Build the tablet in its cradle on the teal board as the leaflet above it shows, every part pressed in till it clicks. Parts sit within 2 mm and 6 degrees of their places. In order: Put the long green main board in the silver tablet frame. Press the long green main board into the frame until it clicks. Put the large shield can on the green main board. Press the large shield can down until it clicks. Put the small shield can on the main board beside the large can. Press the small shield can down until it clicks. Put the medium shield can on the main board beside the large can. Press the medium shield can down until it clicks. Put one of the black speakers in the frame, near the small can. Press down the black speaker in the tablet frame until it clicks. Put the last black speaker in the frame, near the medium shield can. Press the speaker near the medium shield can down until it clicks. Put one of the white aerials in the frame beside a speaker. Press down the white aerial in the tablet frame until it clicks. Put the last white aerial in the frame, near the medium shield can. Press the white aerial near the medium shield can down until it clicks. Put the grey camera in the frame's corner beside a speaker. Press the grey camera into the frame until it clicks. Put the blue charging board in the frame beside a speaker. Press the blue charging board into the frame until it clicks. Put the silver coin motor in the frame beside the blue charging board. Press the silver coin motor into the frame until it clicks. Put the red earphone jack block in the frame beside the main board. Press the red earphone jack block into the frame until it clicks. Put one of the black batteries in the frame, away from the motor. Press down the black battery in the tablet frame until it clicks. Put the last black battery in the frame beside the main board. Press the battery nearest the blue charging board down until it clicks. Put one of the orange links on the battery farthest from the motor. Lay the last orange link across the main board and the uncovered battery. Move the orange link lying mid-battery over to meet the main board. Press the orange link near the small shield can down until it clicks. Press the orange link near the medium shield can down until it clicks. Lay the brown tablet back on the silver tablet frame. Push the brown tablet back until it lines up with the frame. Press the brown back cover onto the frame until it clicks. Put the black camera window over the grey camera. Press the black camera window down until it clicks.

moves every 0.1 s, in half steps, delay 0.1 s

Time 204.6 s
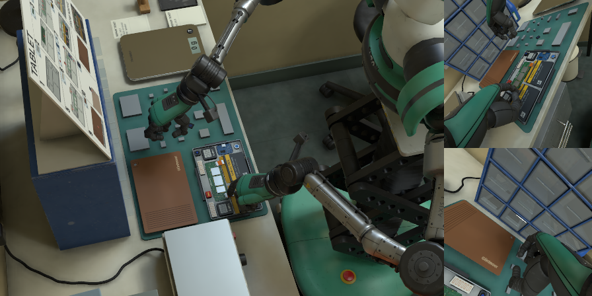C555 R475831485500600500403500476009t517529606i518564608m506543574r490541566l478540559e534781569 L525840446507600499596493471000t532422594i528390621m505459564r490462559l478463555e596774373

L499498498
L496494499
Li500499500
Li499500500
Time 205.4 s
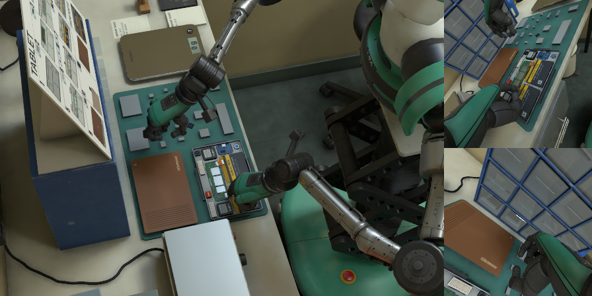C555 R474831485500600500403500476009t517529606i518564608m506543574r490541566l478540559e534781570 L525838446513599497595487472000t532422594i529391622m505459564r490462559l478463555e594774374

L500476500
L502474501
L502484501
hold
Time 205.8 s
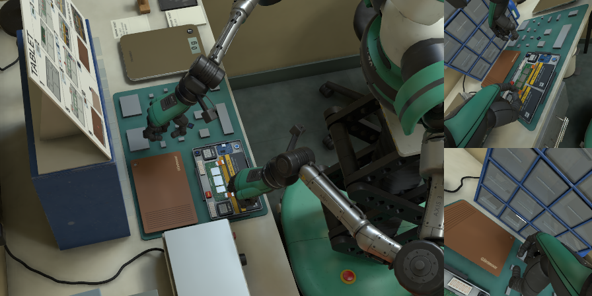C555 R474831485500600500403500476009t517529606i518564608m506543574r490541566l478540559e534781570 L525834446513599496595486472000t532422594i529390621m505459564r490462559l478463555e594773373

hold
L498514499
L500526500
L502526501
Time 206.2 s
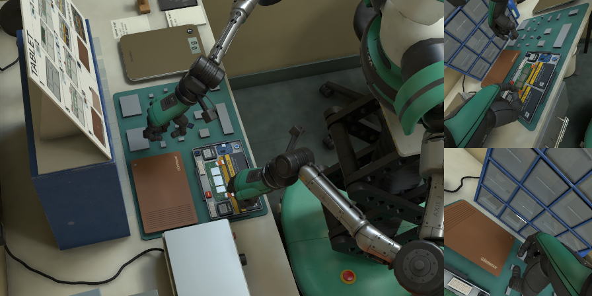C555 R474831485500600500403500476009t517529606i518564608m506543574r490541566l478540559e534781570 L525837446513599496595486472000t532422594i529390621m505459564r490462559l478463555e594774374

L500518500
hold
Li500501501
hold
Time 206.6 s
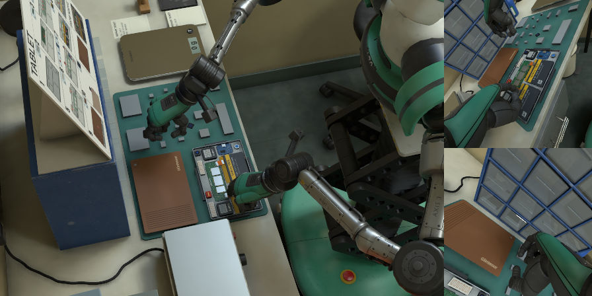C555 R474831485500600500403500476009t517529606i518564608m506543574r490541566l478540559e534781570 L525839446513599497595487472000t532422594i529390621m505459564r490462559l478463555e594775374

hold
L502514501
L502524501
L504532499499500496500i500499500e495504503
L505540497i501498499
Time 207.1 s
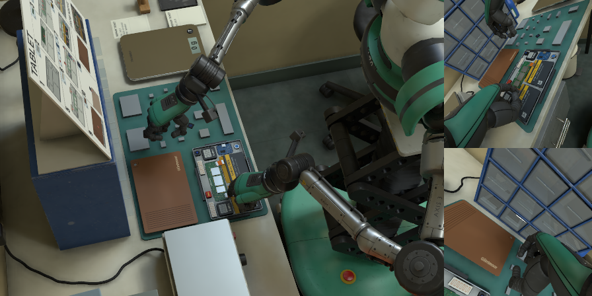C555 R474830485500600500403500476009t517529606i518564608m506543574r490541566l478540559e534781569 L525839446510599498595490472000t532422594i528392622m505459564r490462559l478463555e595774374

hold
L504534495
L501516496i502499500
L499498498i502500500
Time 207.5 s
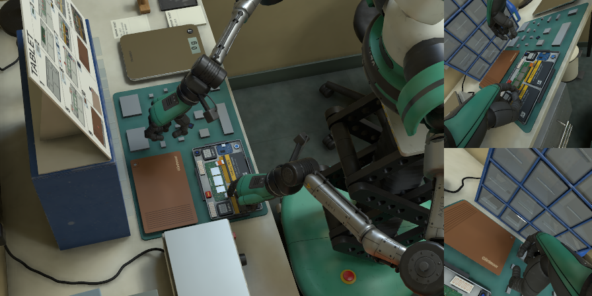C555 R475831485500600500403500476009t517529606i518564608m506543574r490541566l478540559e534781569 L525840446508600499595492471000t532422594i528389621m505459564r490462559l478463555e596774373

L496494499i502500501
hold
hold
L502502501i500498499
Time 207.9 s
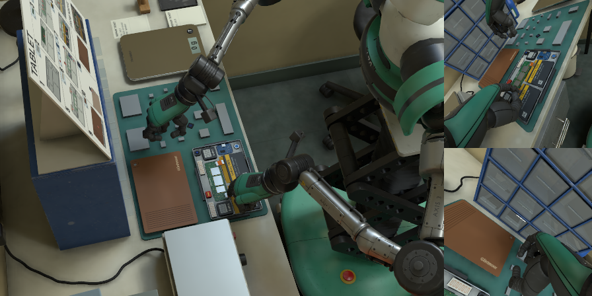C555 R474831486500600500403500476009t517529606i518564608m506543574r490541566l478540559e534781570 L525839446512599497595488472000t532422594i529390622m505459564r490462559l478463555e594774374

L500500500i500498499
L500492500i500498499
L500484500i500499499
L500476500i500501500
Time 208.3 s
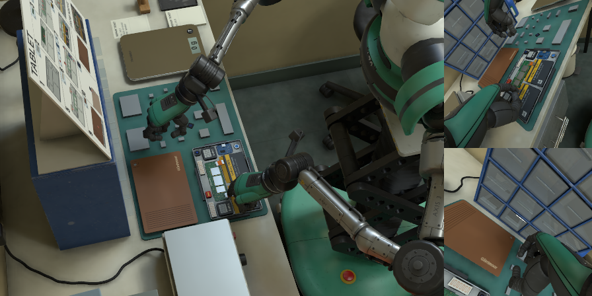C555 R474831485500600500403500476009t517529606i518564608m506543574r490541566l478540559e534781570 L525837446513599497595486472000t532422594i529388621m505459564r490462559l478463555e594774374

L500476500
L500484500i499501501
hold
hold
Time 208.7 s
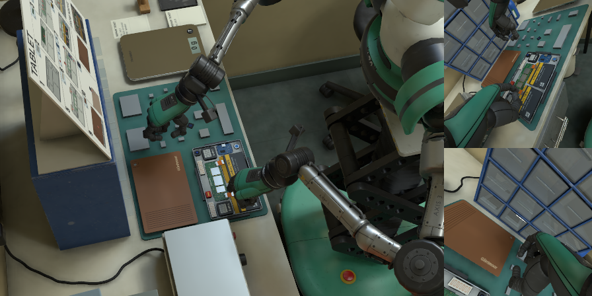C555 R474831485500600500403500476009t517529606i518564608m506543574r490541566l478540559e534781570 L525834446514599496595486472000t532422594i529389622m505459564r490462559l478463555e594772373

Li500501500
L500502500
L502512501
L501524502
L501526502
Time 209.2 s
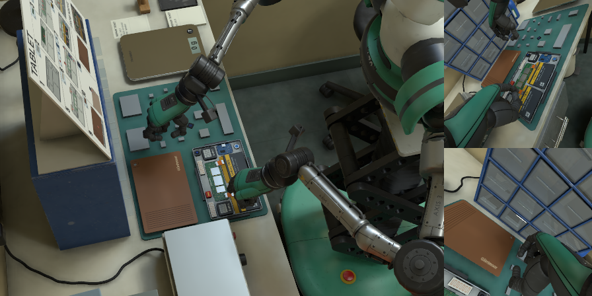C555 R474831485500600500403500476009t517529606i518564608m506543574r490541566l478540559e534781570 L525836446514599496595486472000t532422594i529390622m505459564r490462559l478463555e594774374

L500520500
L500510500
hold
hold
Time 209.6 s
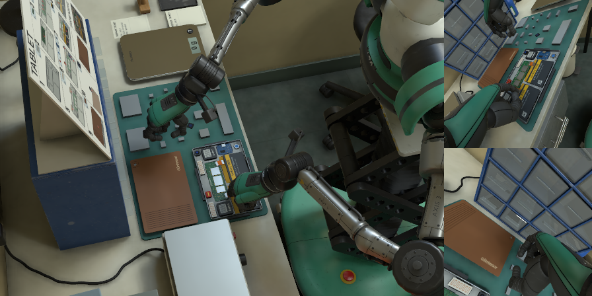C555 R474831485500600500403500476009t517529606i518564608m506543574r490541566l478540559e534781570 L525839446513599497595487472000t532422594i529391622m505459564r490462559l478463555e594774374

hold
L502514501
L502524499
L505532497i501498499
L503540497
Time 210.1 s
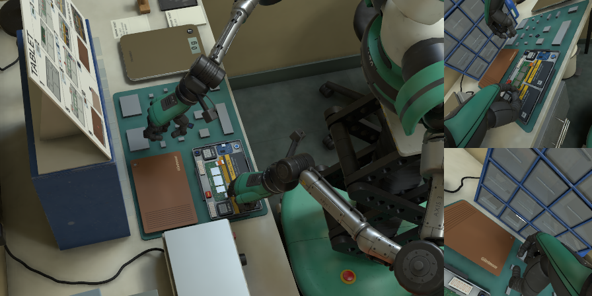C555 R474830485500600500403500475009t517529606i518564608m506543574r490541566l478540559e534781569 L525839446509600498595490471000t532422594i528391621m505459564r490462559l478463555e595774374

L501538496
L499536496i502499500
L498534499i502500500
L502534501i502499500
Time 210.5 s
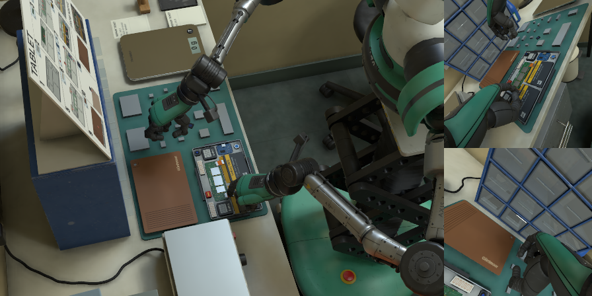C555 R475831485500600500403500475009t517529606i518564608m506543574r490541566l478540559e534781569 L524840446506600500596494471000t532422594i528392621m505459564r490462559l478463555e596775373

L506534500i502499500
L509534496i503498500
L506534493
R496502501 L502534492i504499501
